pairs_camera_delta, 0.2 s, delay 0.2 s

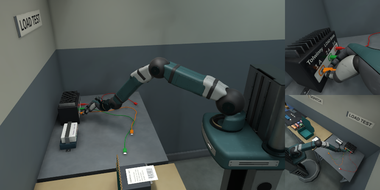R -357 105 1297, -82 57 4, -25 -42 88, 1, tips 15 35 124, 16 59 127, 7 44 67. Base. Camera 705, 0 -90 -43

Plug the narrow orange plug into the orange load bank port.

position x=+1 y=+1 z=-4 rotation rx=-2.1 ry=-2.1 rz=+10.0 grip=-1 thumb thumb_x=+1 thumb_y=+8 thumb_z=-2 index index_x=+1 index_y=-10 index_z=-3 middle middle_x=+0 middle_y=+1 middle_z=-2 | base forward=+0 left=+0 turn_left=+0.0
